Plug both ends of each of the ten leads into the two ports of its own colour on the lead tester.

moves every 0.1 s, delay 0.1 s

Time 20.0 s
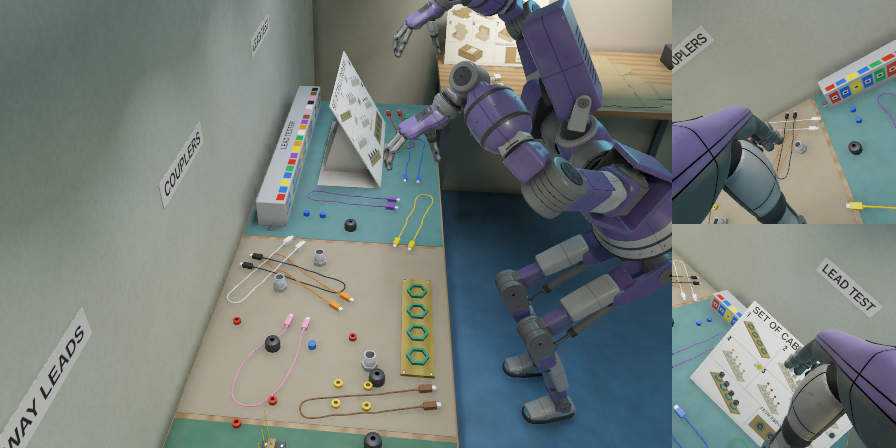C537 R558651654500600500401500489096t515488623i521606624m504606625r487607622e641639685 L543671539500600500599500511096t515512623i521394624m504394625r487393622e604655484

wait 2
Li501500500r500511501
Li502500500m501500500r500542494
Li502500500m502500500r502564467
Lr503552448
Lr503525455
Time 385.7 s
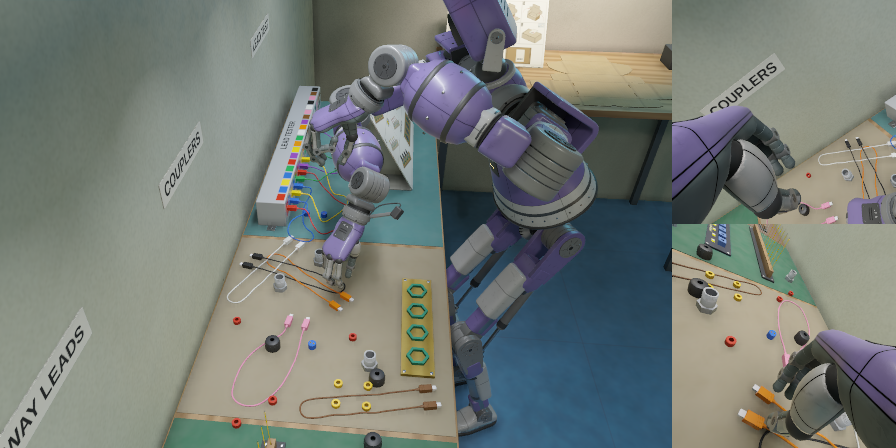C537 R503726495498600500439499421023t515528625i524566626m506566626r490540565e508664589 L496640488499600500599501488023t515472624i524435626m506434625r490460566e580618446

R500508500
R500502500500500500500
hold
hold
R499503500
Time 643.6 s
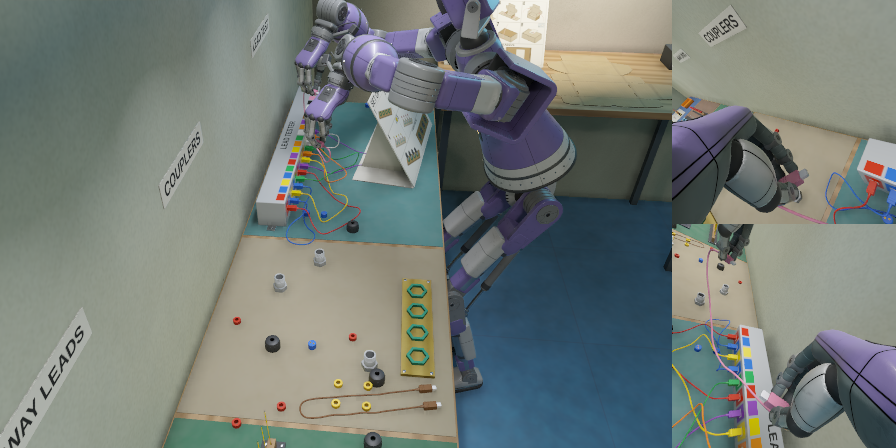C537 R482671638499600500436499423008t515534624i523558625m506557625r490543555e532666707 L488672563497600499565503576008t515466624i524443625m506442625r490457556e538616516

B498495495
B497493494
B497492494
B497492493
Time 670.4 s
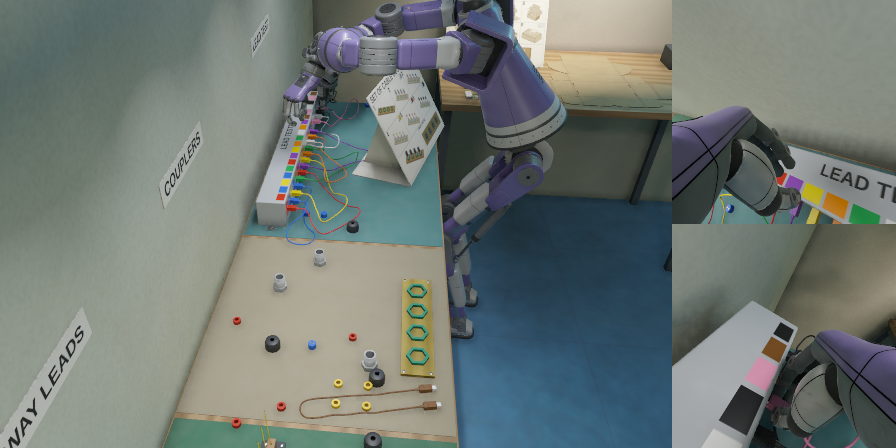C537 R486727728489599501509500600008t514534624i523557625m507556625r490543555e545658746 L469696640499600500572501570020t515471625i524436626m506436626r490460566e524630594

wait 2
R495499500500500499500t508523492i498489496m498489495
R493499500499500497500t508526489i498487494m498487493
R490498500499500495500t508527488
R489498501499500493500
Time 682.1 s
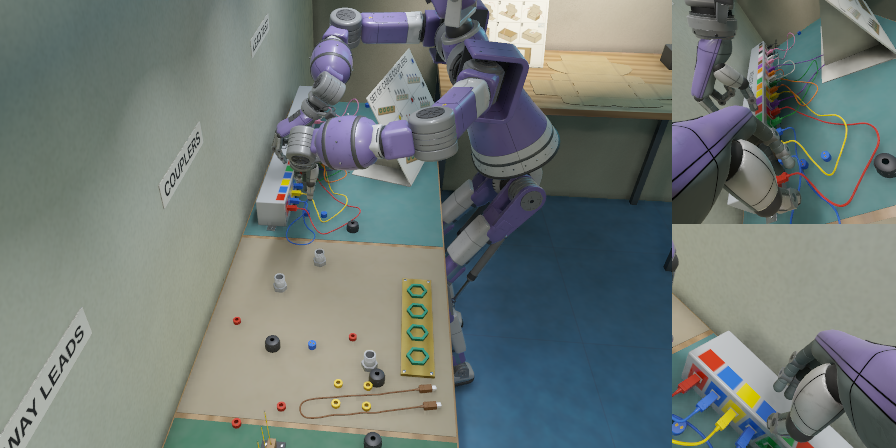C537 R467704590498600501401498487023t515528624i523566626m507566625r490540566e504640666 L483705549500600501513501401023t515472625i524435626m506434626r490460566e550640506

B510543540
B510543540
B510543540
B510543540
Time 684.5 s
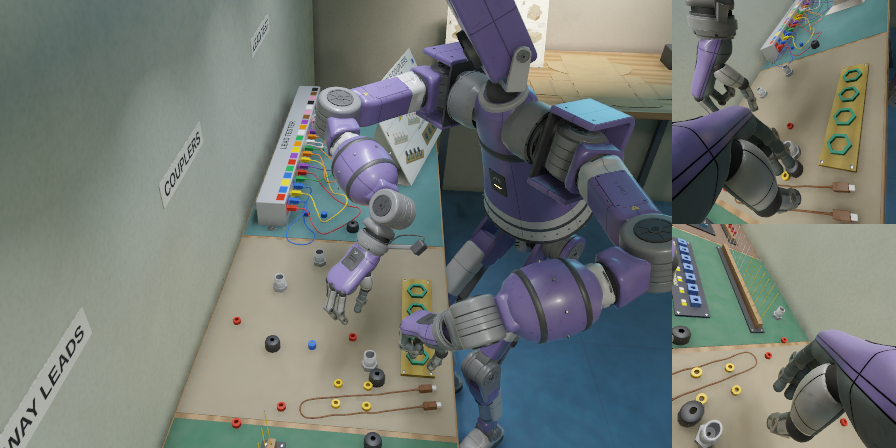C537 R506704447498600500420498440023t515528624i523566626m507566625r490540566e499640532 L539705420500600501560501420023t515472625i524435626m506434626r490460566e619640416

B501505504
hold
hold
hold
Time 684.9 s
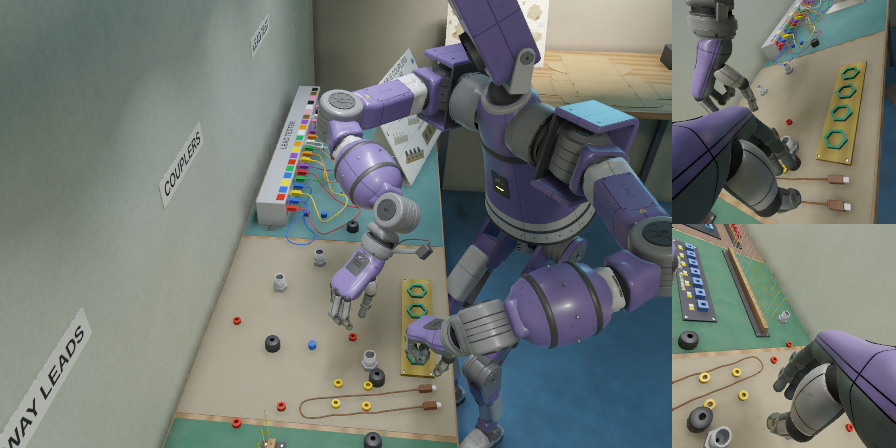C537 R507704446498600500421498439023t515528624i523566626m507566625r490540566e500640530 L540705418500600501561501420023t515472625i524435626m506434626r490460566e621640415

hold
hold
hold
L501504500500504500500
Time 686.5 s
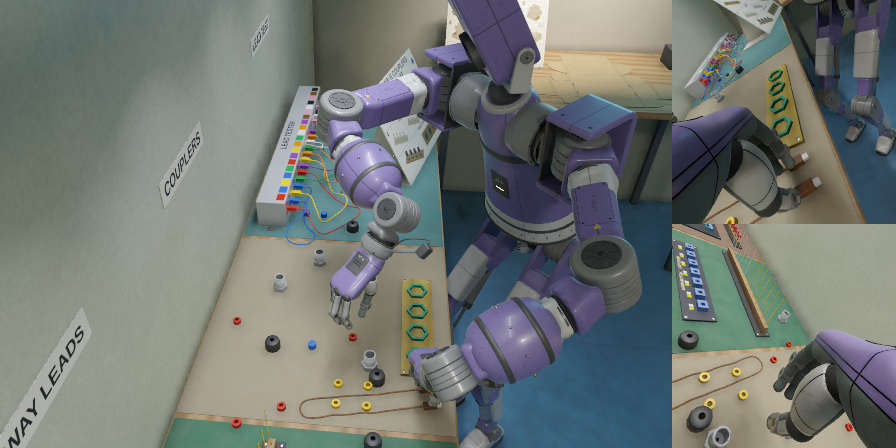C537 R507704446498600500421498439023t515528624i523566626m507566625r490540566e500640530 L543728419500600501511501401023t515472625i524435626m506434626r490460566e603650416

hold
L500503500499500500500
L501507500
L501512501
L501515501499500500500
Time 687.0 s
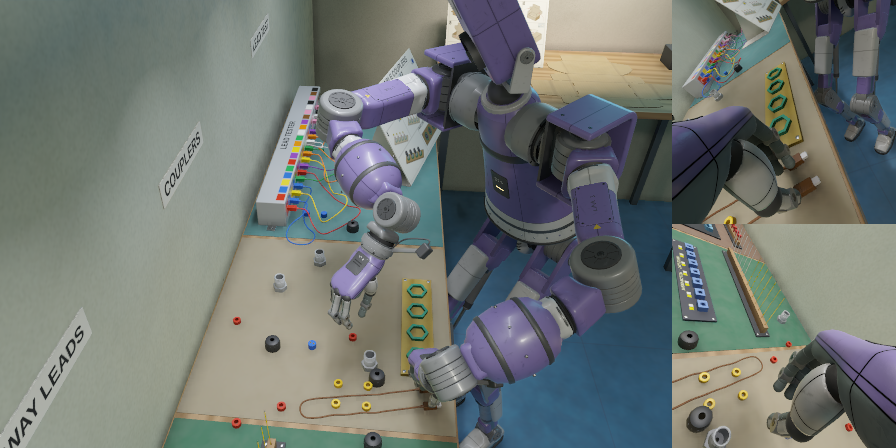C537 R507704446498600500420498439023t515528624i523566626m507566625r490540566e500640530 L543729419500600501511501401023t515472625i524435626m506434626r490460566e603651417

L500515501
L500513501
L500509501
L500506500
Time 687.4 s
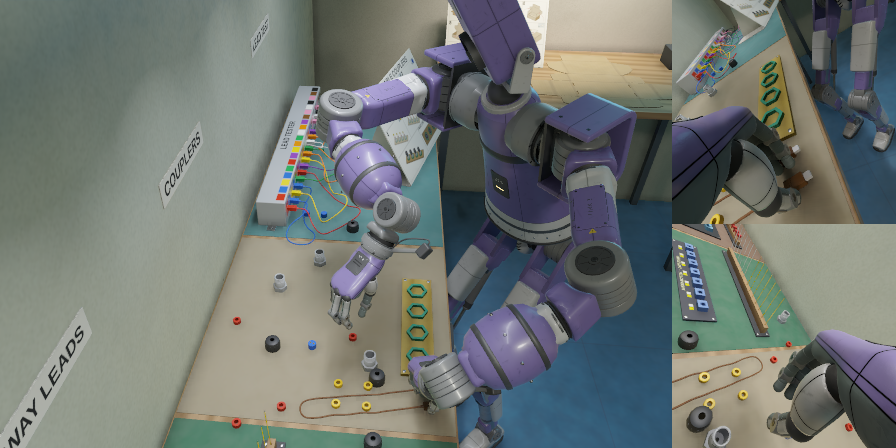C537 R507704446498600500420498439023t515528624i523566626m507566625r490540566e500640530 L543735420500600500510500401023t515472625i524435626m506434626r490460566e602654417

hold
L500501500
hold
hold
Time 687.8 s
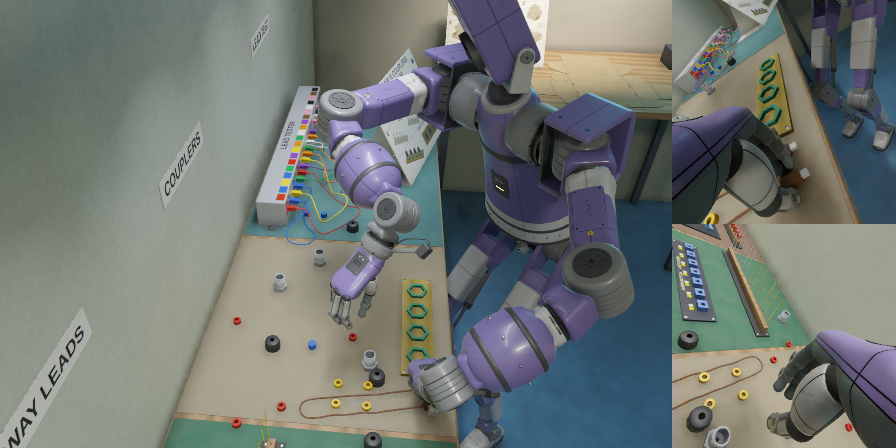C537 R507704446498600500420498439023t515528624i523566626m507566625r490540566e500640530 L543736420500600500511500401022t515472625i524435626m506434626r490460566e602655417

Lt500494500i500506500m500506500
hold
Lt500494500i500506500m500506500
Lt500494500i500506500m500506500
Lt500497500i500506500m500506500
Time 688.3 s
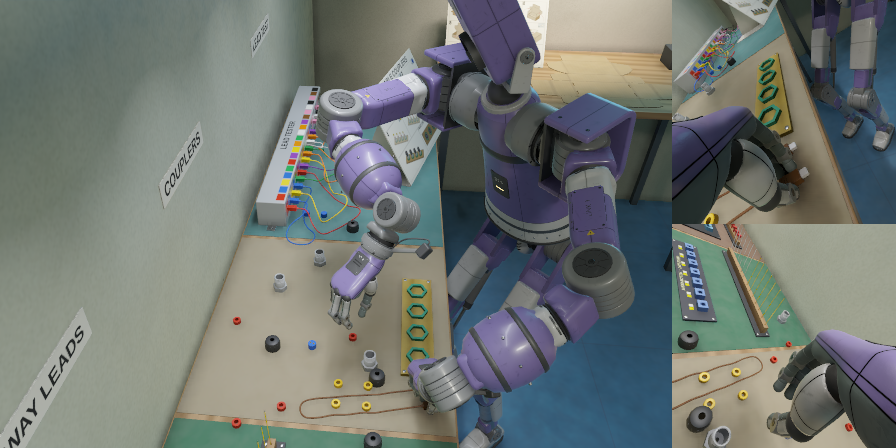C537 R507704446498600500420498439023t515528624i523566626m507566625r490540566e500640530 L543736420500600500510500401011t515466625i524441626m506440626r490460566e602655417

Lt500497499i500503499m500502499
Lt501491497i499504498m500503498r500500499
Lt502484494i498505497m499505496r500500497
R499499500 L500498500t502483494i498506497m499506496
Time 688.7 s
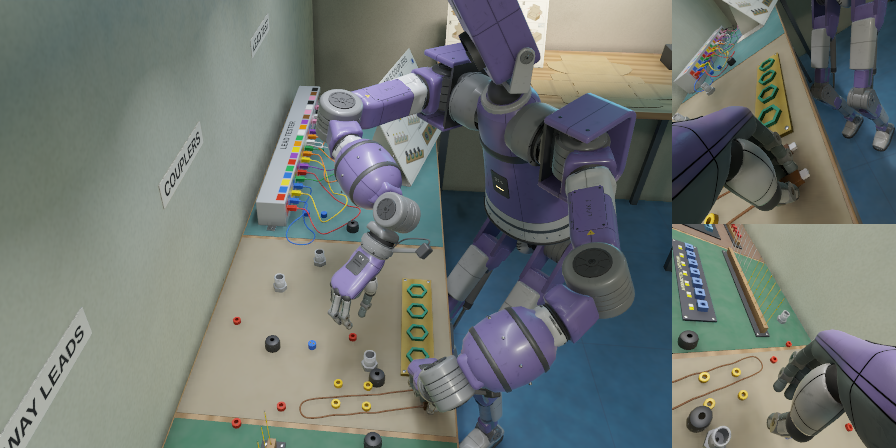C537 R507704446498600500420498439023t515528624i523566626m507566625r490540566e500640530 L543736420500600500511500401009t515465625i524442626m506441626r490460565e602655417

R499498500500500502500 L500494500i499508497m499508497r500500497
R499497500 L499487500i499509497r500500497
L499478500m500508497e504486497
L494470499500497500500r500500497
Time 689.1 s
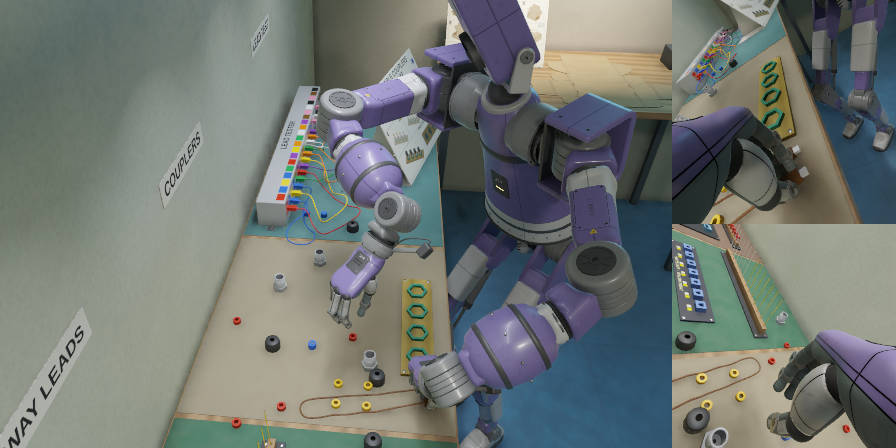C537 R506703446496600500421497439023t515528624i523566626m507566625r490540566e500639530 L543731420500600500510500401008t515465624i524442625m506441626r490460561e603652417

L486465498500492500500
R503502498500497500500 L475462498501486500500t501485495r500499497
R509505495500492500500 L466461497501480500500
R520510491500483500500 L460460497501477500500e488483502
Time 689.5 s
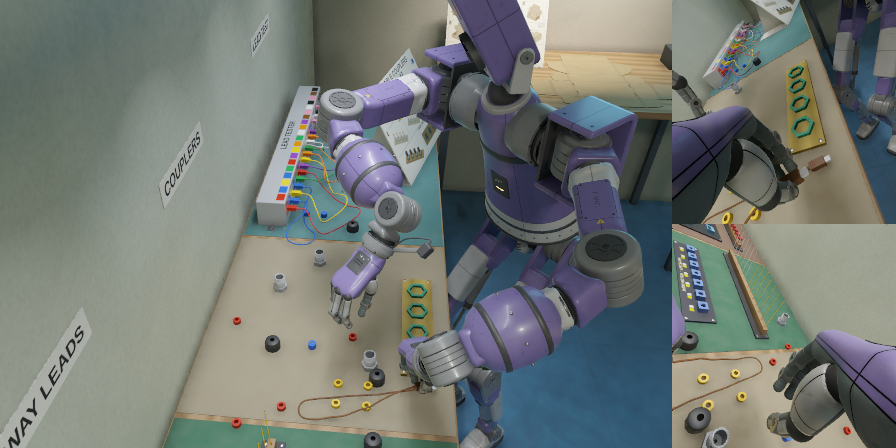C537 R508704445496600500423497436023t515528624i523566626m507566625r490540566e500640530 L534716419500600500528500404008t515465624i524442625m506442626r490459558e602646416

R531515486500474500500 L459461496500476500500r500499498e487481503
R539519482500468499500 L459461496500476500500e486481504
R542520480500466499500 L461463496500477500500
R542521480500465499500 L467468497501481501500r500499499
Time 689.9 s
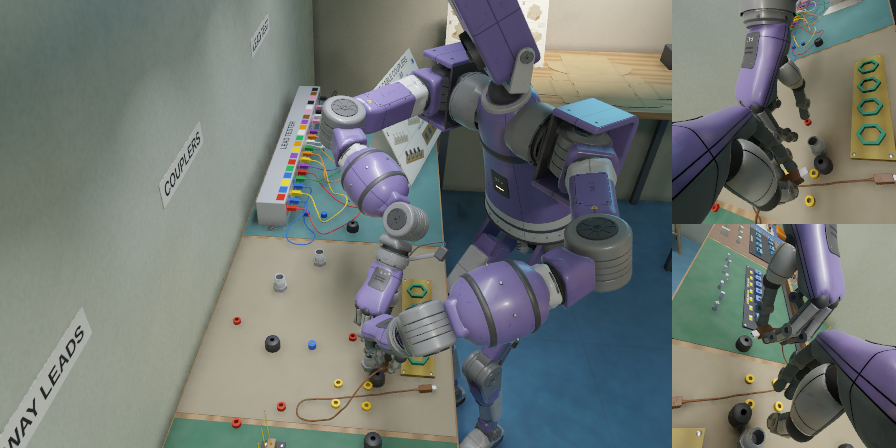C537 R522711438497600499456498410023t515528624i523566626m507566625r490540566e502644527 L517700417501600501559500419008t515465624i524442625m506442626r490458556e596638418

R542521480500465499500 L475477498500486501500
R539523481500467499500e513528488 L486486498500491501500
R535526483500471499500e515538490 L494495499
R525527488500479499500e514537493 L499499500500499500500
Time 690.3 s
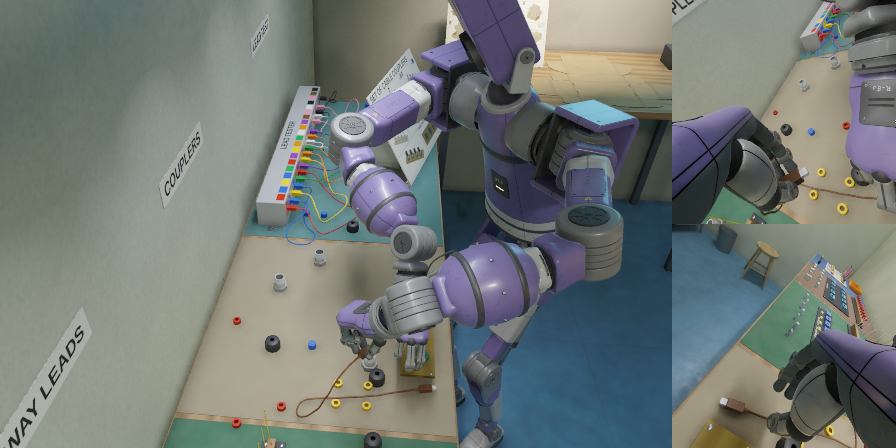C537 R538721430499600499500499400023t515528624i523566626m507566625r490540566e508655522 L510694417500600501569501428008t515465624i524442625m506442626r490457555e593636419

R512521494499489500500e510526498
R503513499e504515501
Re501507501
hold
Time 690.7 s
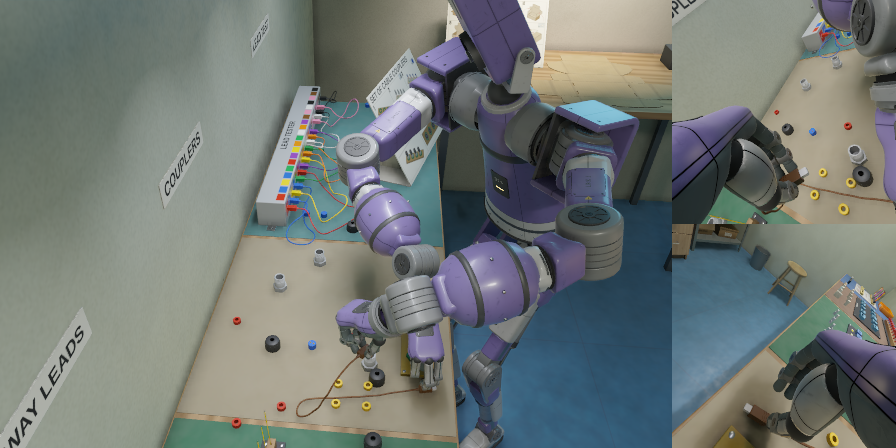C537 R542727429499600498510498401023t515528624i523566626m507566625r490540566e510662521 L510694417500600501569501428008t515465624i524442625m506442626r490457555e593636419

R500499499500500500500
hold
R500500500
R500502500
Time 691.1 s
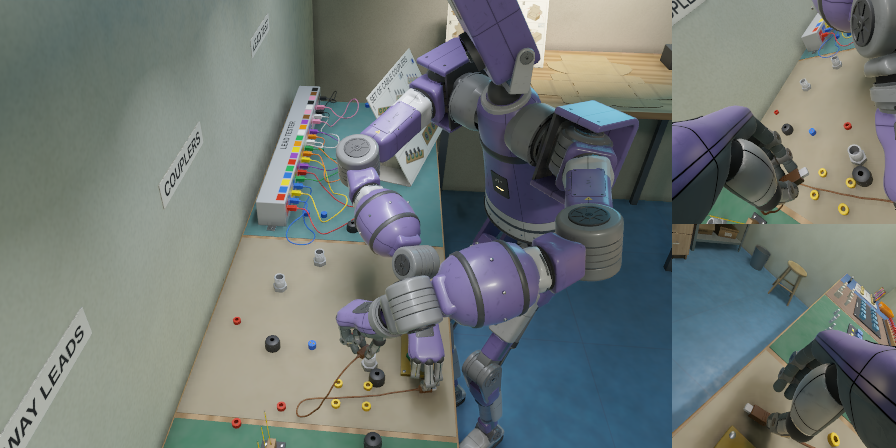C537 R542727429499600498510498401023t515528624i523566626m507566625r490540566e510662521 L510694417500600501569501428008t515465624i524442625m506442626r490457555e593636419

R500505500e502507501
R500510500501500499500e504514502
R500516501502501499500e507520502
R500519501e508521502
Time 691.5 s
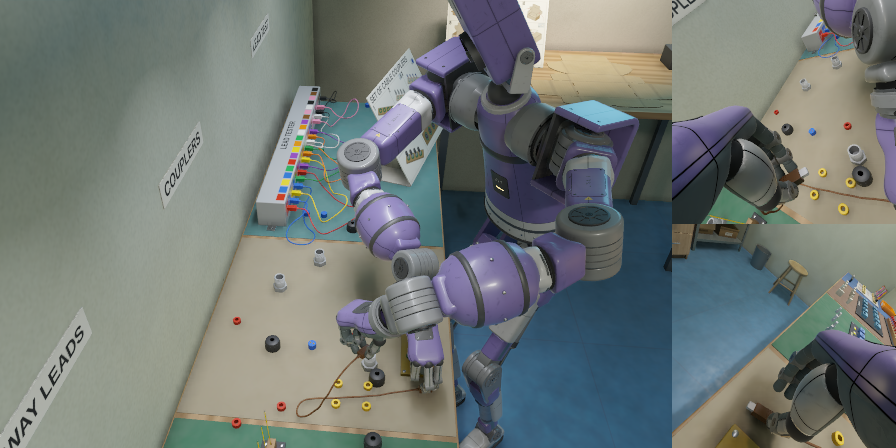C537 R542730429500600500510500400023t515528624i523566626m507566625r490540566e512667522 L510694417500600501569501428008t515465624i524442625m506442626r490457555e593636419

R501517500e507518502
R500512500e506513502
R500508500500500500500e505511502
R499504500e503507502
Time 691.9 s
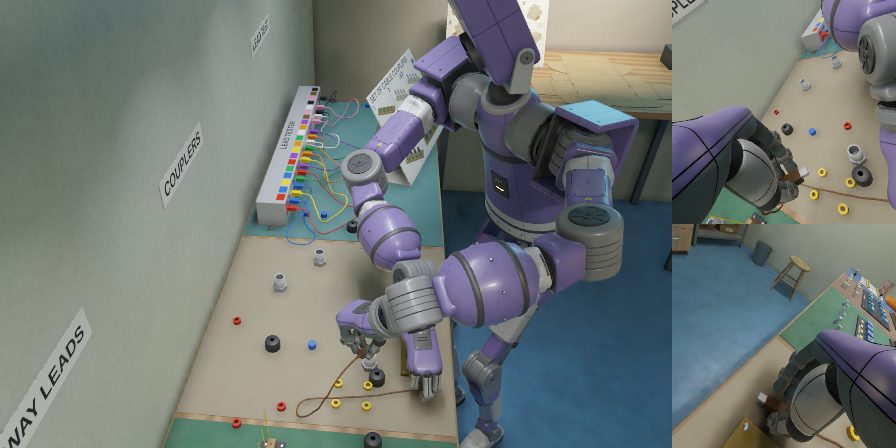C537 R542736429500600500509500400023t515528624i523566626m507566625r490540566e515673523 L510693417500600501569501428008t515465624i524442625m506442626r490457555e593636419

R500503500
hold
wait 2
Rt500505500i500494500m500495500
hold
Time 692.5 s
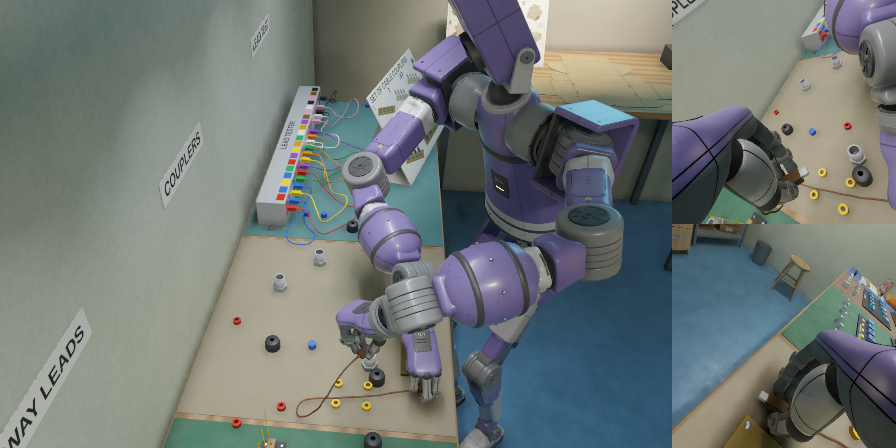C537 R542736429500600500509500400023t515528624i523566626m507566625r490540566e515674523 L510694417500600501569501428008t515465624i524442625m506442626r490457555e593636419

Rt500505500i500494500m500495500
Rt500505500i500494500m500495500
Rt500504500i500494500m500495500
Rt500499500m500495500
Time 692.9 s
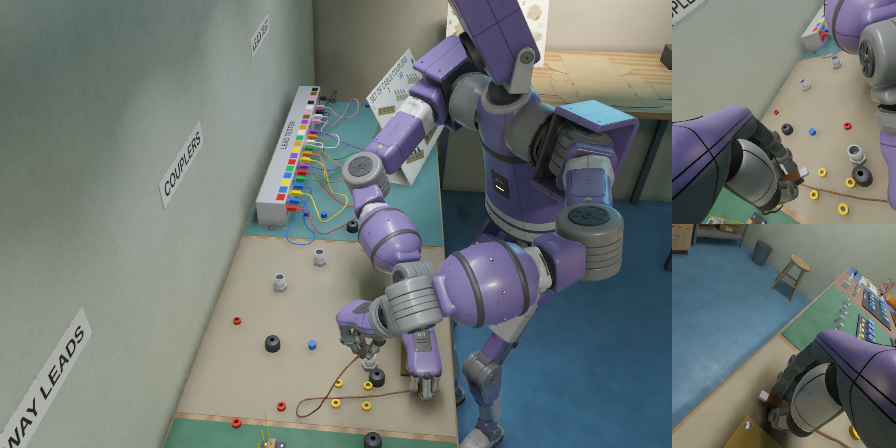C537 R542736429500600500509500400011t515533625i524559626m507559625r490540566e515674523 L510694417500600501569501428008t515465624i524442625m506442626r490457555e593636419

Rt501505498i500497498m499498498
Rt501512496i499496497m499497497r500500497
Rt502518494i499495497m499496497
Rt502515495r500500497
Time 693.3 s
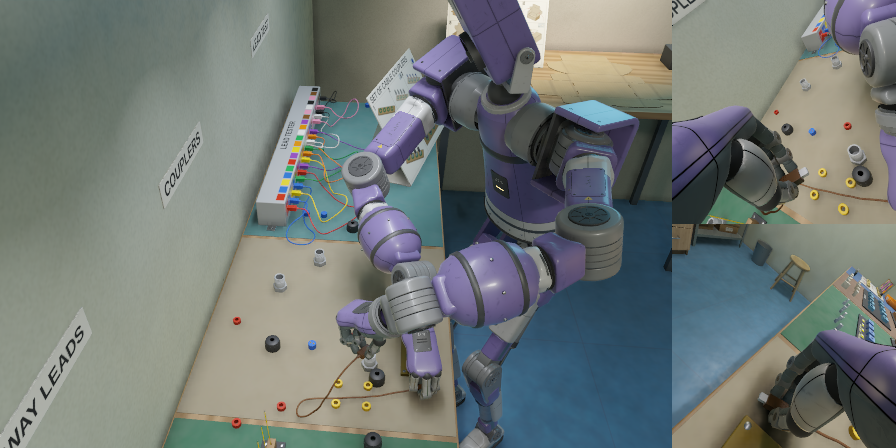C537 R542736429500600500509500400009t515534624i524557625m506558625r490540564e515674523 L510694417500600501569501428008t515465624i524442625m506442626r490457555e593636419

R499496500i499493498m500494498r500500497
R497490500499500501500 Lt502485495
R494482500498500501500r500500497
R492476500 L499500499
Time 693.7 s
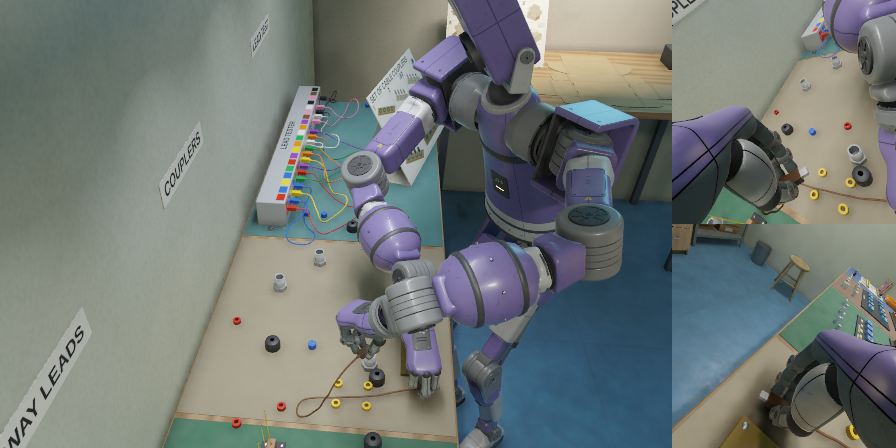C537 R541734429499600499509499400008t515535624i524558625m507559625r490540561e513673523 L510694417500600501569501428008t515465624i524442625m506442626r490457555e593636419

R490467499r500501497 L497499495500497500500
R486462498 L493498490500492500500
R482456496 L488497483500487500500
R480453496r500501498e489471500 L483496477500483500500
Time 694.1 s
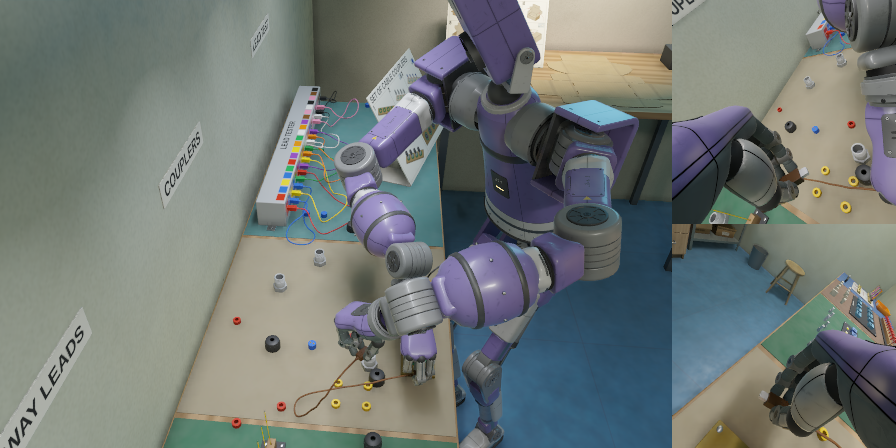C537 R536720428499600498509498400008t515535624i524558625m507559625r490541558e509665524 L508693414500600501575501433008t515465624i524442625m506442626r490457555e592636419

R478452498e489470501 L482494475500481500500
R475450500500502500500e488471504 L483490475500480500500
R474452506500505500500t501512496i498492497r500501499e487475508 L488485478499480500500e495489503
R473455513500510500500e485476513 L494478481499480500500e503483501
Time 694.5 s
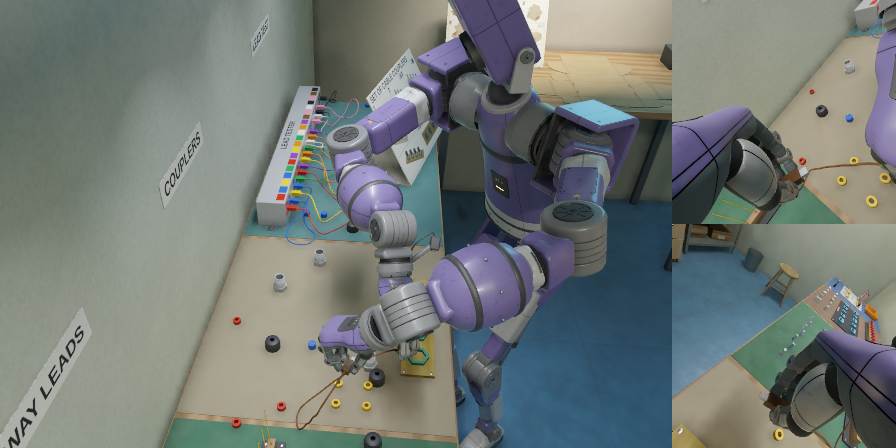C537 R527700428499600498508498400008t515535624i524558625m507559625r490542556e504654526 L501690404500600501589501455008t515465624i524442625m506442626r490457555e587634421

R471457519500514500500e483476519 L500471484499481501500e511479499
R470461524500516500500 L505468487500482501500
R468462527500518500500 L508466490500482500500
R468463529500519500500 L510464491500482500500
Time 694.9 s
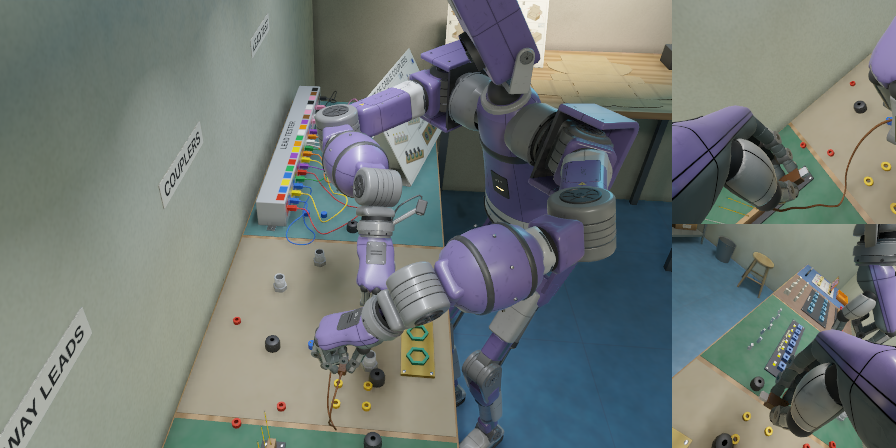C537 R515683436499600498488498401008t515535624i524557625m507558625r490543556e497645535 L501678398499600501598501481008t515465624i524442625m506442626r490457555e593625420

R469465529501519500500 L510464492500483500500e516474502
R469466529501520500500 L510464492500483500500e516475504
R471468529501520500500 L510467494500484500500e514480503
R474473529500519500500 L511474497500487499500e513491500
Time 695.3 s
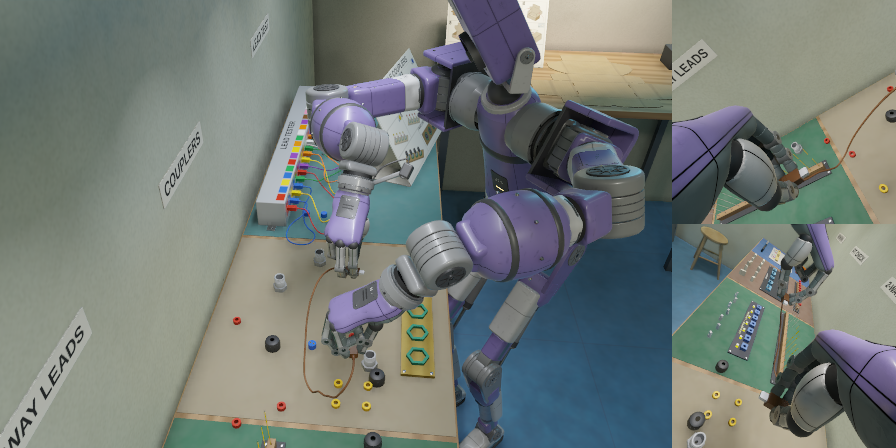C537 R502669448498600499461498408008t515535624i524557625m507558625r490543556e493637544 L505664394499600500600501505008t515465624i524442625m506442626r490457555e599616421

R476476528500520500500 L512477500500490500500e515493499
R480483527501520500500 L512483504500493500500e514496498
R483488526501520500500 L512489508500496500500e516498498
R486492526500520500500 L512495512e516501497
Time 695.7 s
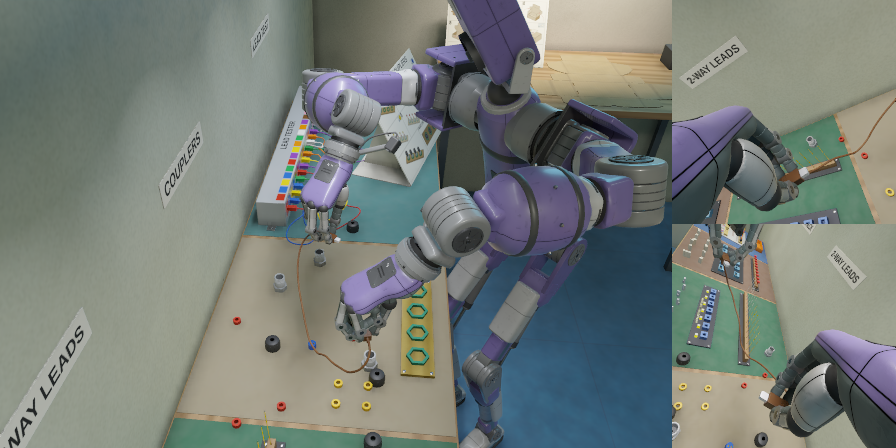C537 R493660460498600499437498423008t515535624i524557625m507558625r490543556e491631551 L510655395499600500598501519008t515465624i524442625m506442626r490457555e606614421

R490499525501520500500 L512501515500502500500m499509495e517505496
R493503524501520500500 L513505518500505500500
R496507523501520500500 L514510520500507499500
R497509523500520500500e498499509 L514513522500508499500
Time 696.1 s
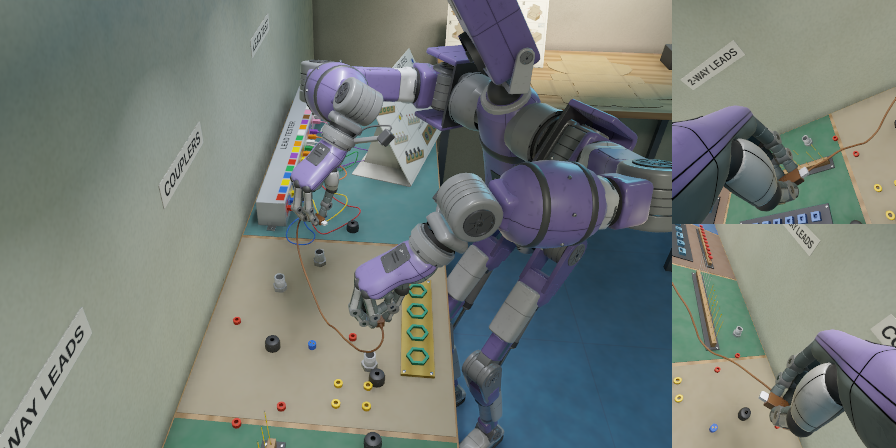C537 R489659470498600500417498444008t515535624i524557625m507558625r490543556e490630556 L516656401499600500599501515008t515465624i524442625m506442625r490457555e613616419

R498510523500520500500e499498506 L513514523501509500500
R498510524501520500500e500491507 L514515523501510500500i498509497m500508496
R499511523501520500500e501486507 L514515523500509500500
R498510523500520500500e502481508 L514514523500509500500
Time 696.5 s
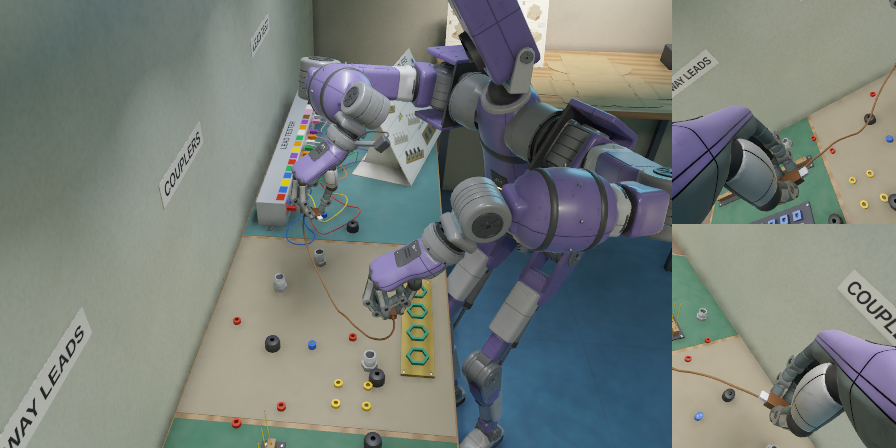C537 R488664480498600501405499470008t515535624i524557625m507558625r490543556e489627559 L521662411499600500600501502008t515465624i524442625m506442625r490457555e620620418

R498510523500520500500e503480508 L514514523501509500500e508505499
R498510523500520500500e504479507 L514514523501509500500e513509499
R498511523501520500500e504482506 L514515523500509500500
R498509522501519500500e504485504 L513514522500509500500
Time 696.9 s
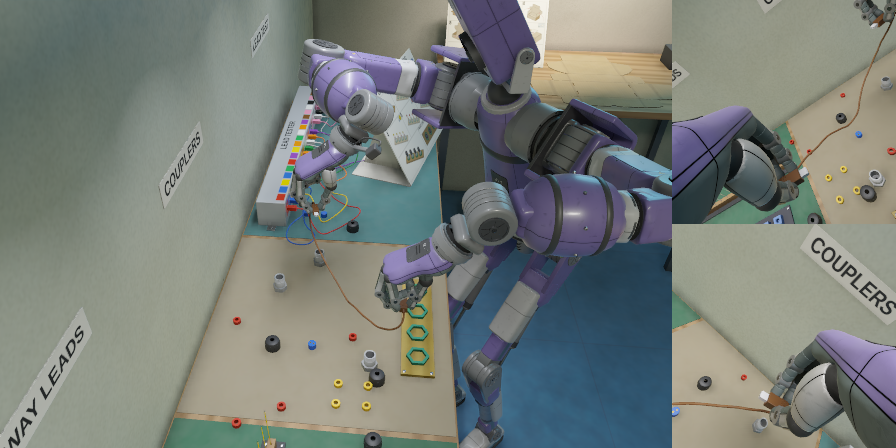C537 R487668490498600501400498498008t515535624i524557625m507558625r490543556e491620562 L527668420499600500599501490008t515465624i524442625m506442625r490457555e626623417

R498508519501517500500e503488504 L511512519500508499500
R498506515500513500500e503491501 L509509514500506499500
R499504509500508500500e502494501 L505506509
L502502504501501500500
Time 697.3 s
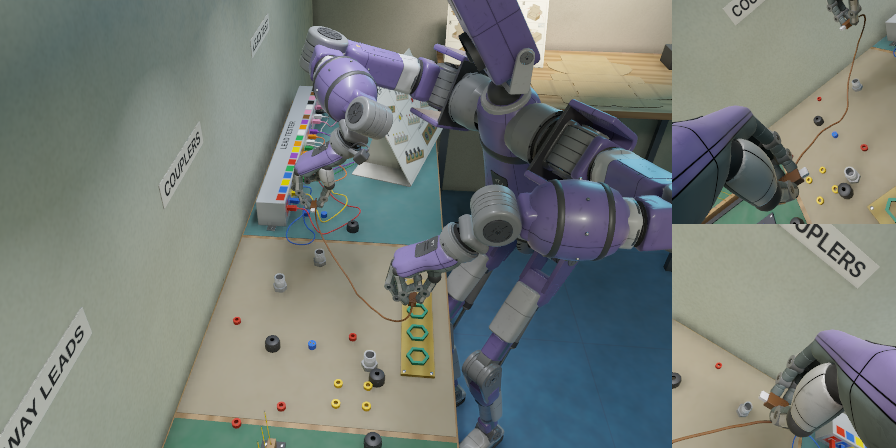C537 R487671497498600501402498519008t515535624i524557625m507558625r490543556e492616564 L531672427499600500598500480008t515465624i524442625m506442625r490457555e629625417

R500501500 L501501501
Rt502513496m499493496
hold
hold
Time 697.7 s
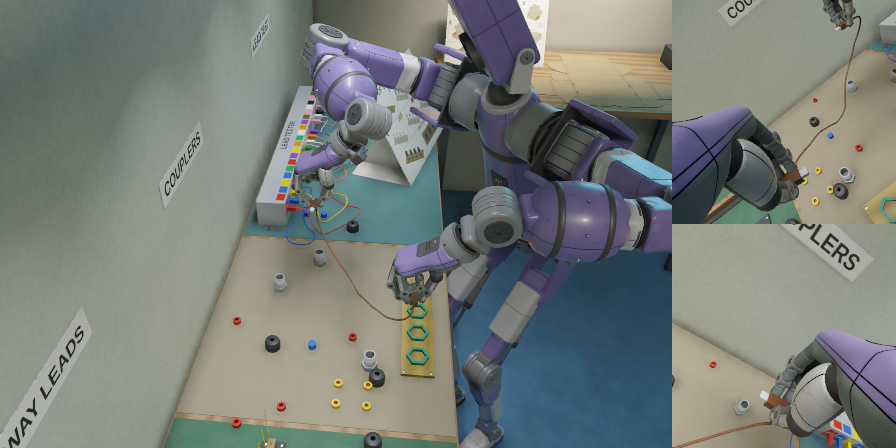C537 R486671497498600501402498521008t515535624i524557625m506558625r490543556e492616563 L532672428499600501598501479008t515465624i524442625m506442625r490457555e629625417

Lt501485495m500507497
hold
B500499499
B499496497
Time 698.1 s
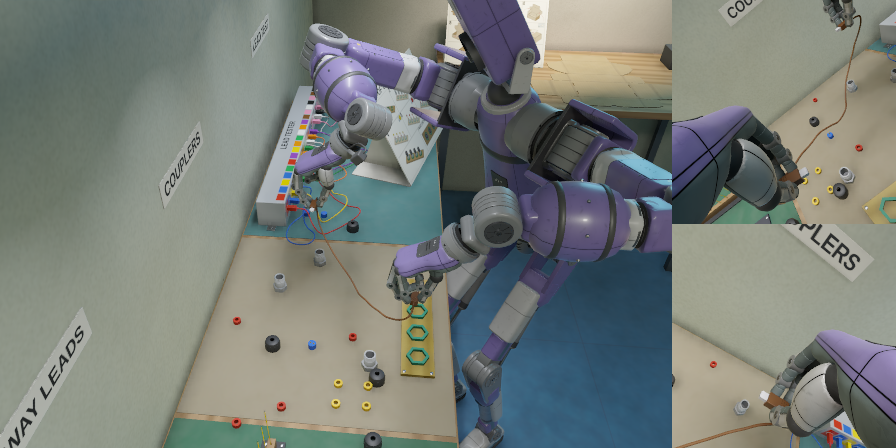C537 R486671497498600501402498521008t515534624i524557625m506558624r490543556e492616564 L532672428499600501598501479008t515465624i524442625m507442625r490457555e629625417

B498493494
B497490491
B496488488
B496486486
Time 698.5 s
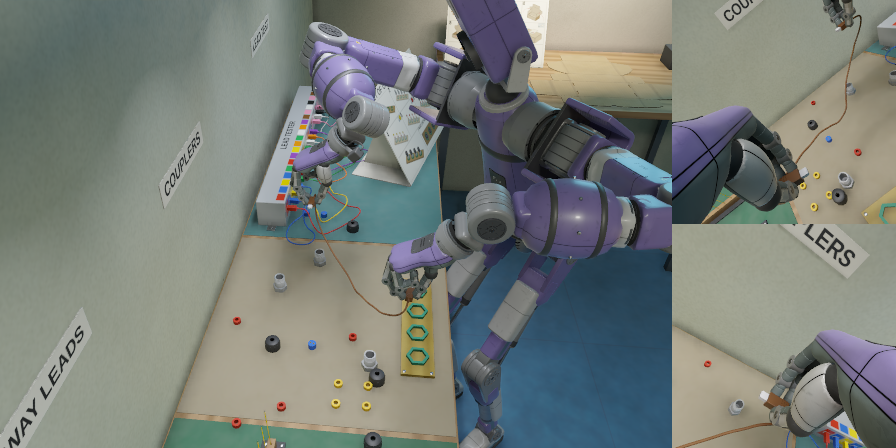C537 R485671503498600502403498523008t515534624i524557625m506558624r490543556e491616570 L529672432499600501597501478008t515465624i524442625m507442625r490457555e625625421

B495483484
B494480482
B493478480
Rm500494498 B493476478
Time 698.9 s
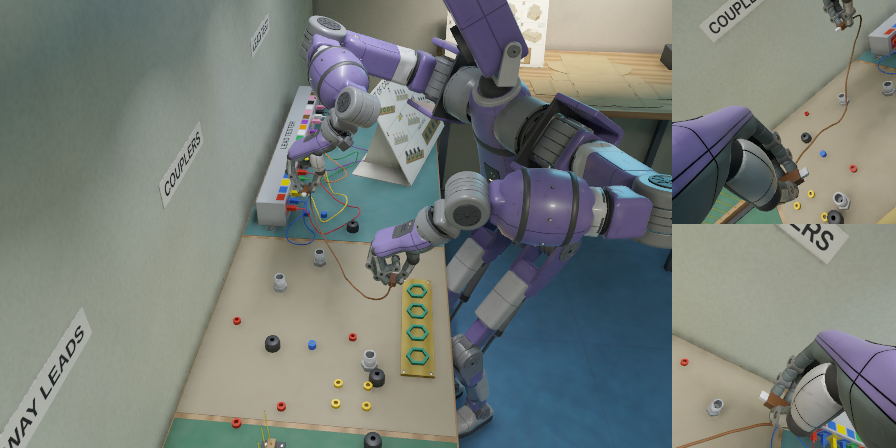C537 R481671516498600502404498527008t515534624i524557625m506558624r490543556e491616583 L521672443500600501596501473008t515465624i524442625m507442625r490457555e617625428

B492473475
B492471473
B491469471
B490468470
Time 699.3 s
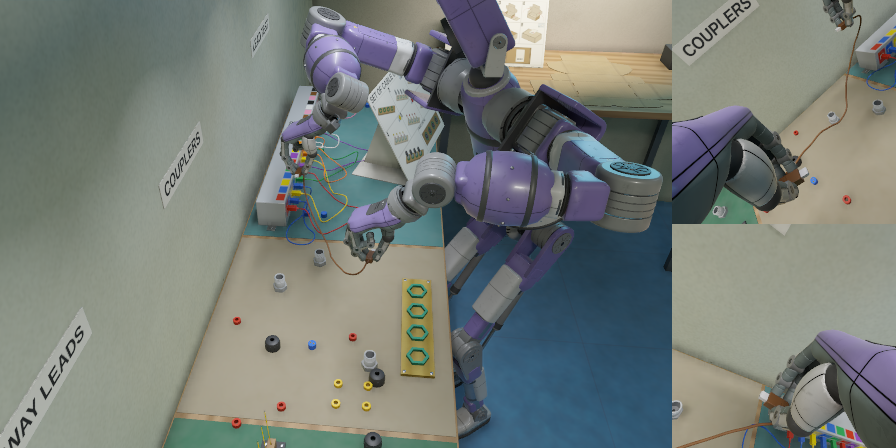C537 R476671536498600502406498534008t515534624i524557625m506558625r490543556e491616604 L511672461500600501594501466008t515465624i524442625m507442625r490457555e604625439

B489466469
B489464467
B488463465
B488461464
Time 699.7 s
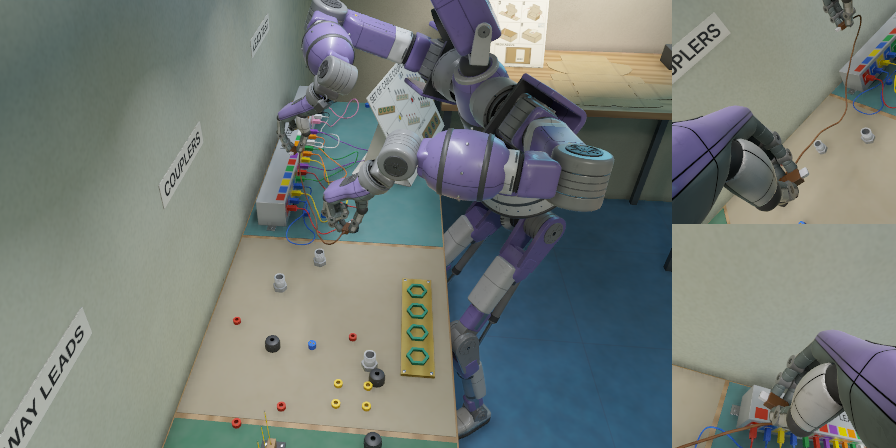C537 R472671562499600502410498543008t515534624i524557625m506558625r490543556e493616629 L501672484500600501591501458008t515465624i524442625m507442625r490457555e591625454

B488460463
B488460463
B487459461
B487459461
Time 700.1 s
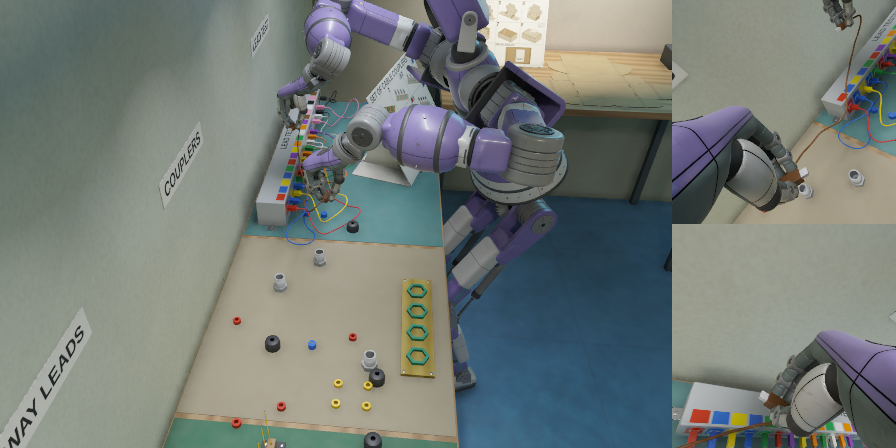C537 R471671593499600502415498552008t515534624i524557625m506558625r490543556e499616657 L490672512500600501586501448008t515465624i524442625m507442625r490457555e577625473

L500500500500500501500 B486458461
B486457460
B487458461
B487458461
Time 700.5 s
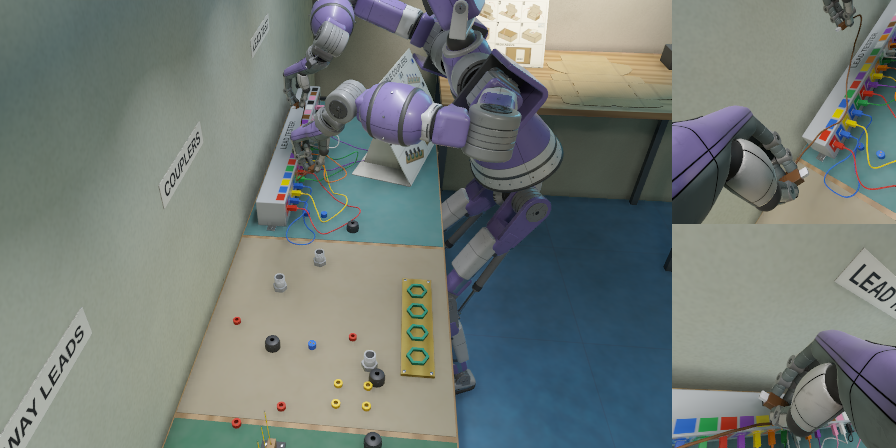C537 R473671625499600502421498561008t515534624i524557625m506558625r490543556e508616686 L483672543499600501579501439008t515465624i524442625m507442625r490457555e565625494

B487458461
B487459462
L501499500 B487460462
B488461463
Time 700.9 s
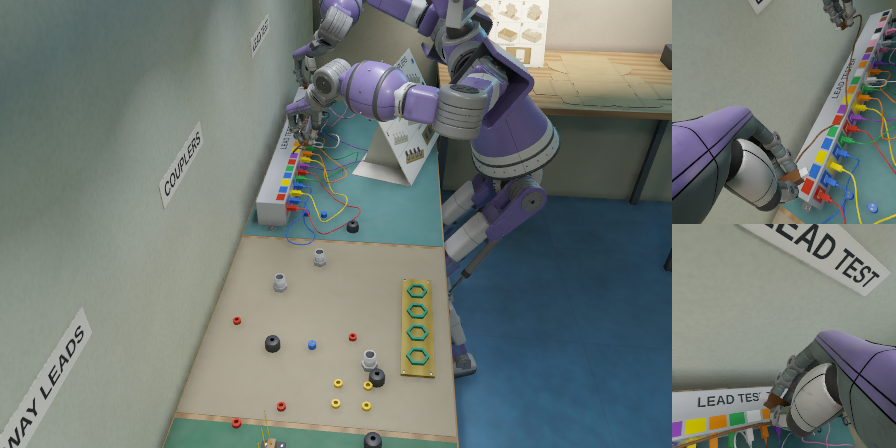C537 R478671656499600502428498570008t515534624i524557625m506558625r490543556e520616712 L480672574499600501572501431008t515465624i524442625m507442625r490457555e556625515

B488462464
B489463466
B489464467
B490466469
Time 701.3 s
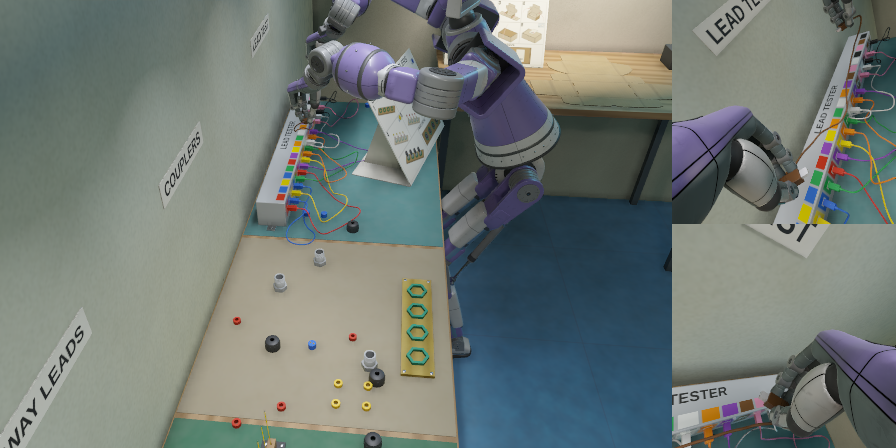C537 R487671684500600502436498577008t515534624i524557625m506558625r490543556e533616736 L479672602499600501564501424008t515465624i524442625m507442625r490457555e549625536

B490468470
B490470471
B491472473
B492474476
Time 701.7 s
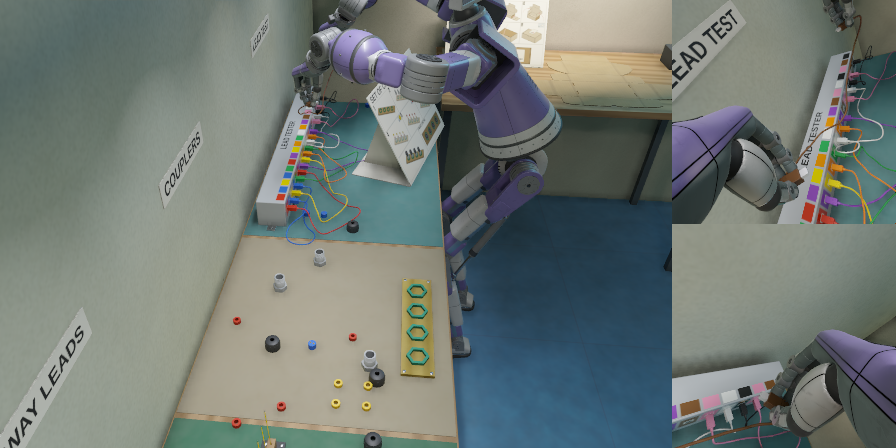C537 R496671707500600502443498582008t515534624i524557625m506558625r490543556e546616754 L482672626500600501558501418008t515465624i524442625m507442625r490457555e546625553

B493475478
B494478480
B495481482
B495484484
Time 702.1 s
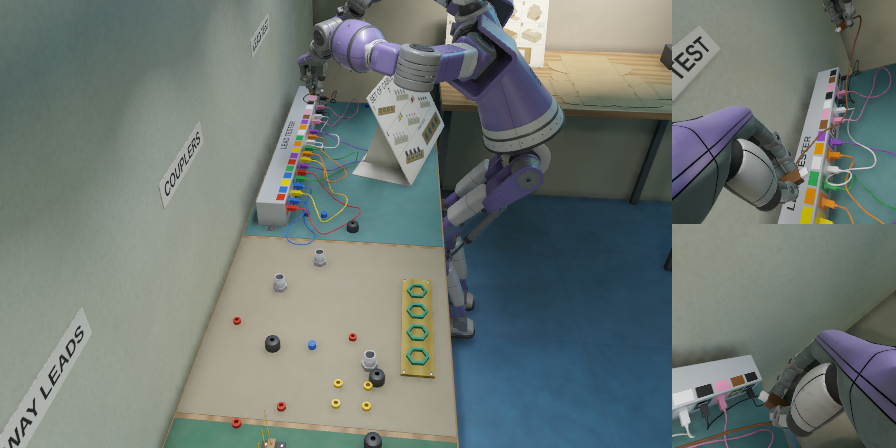C537 R504671724500600502448498585008t515534624i524557625m506558625r490543556e556616766 L484672643500600501552501415008t515465624i524442625m507442625r490457555e544625566

B496486487
B496488490
B497491492
B498494494
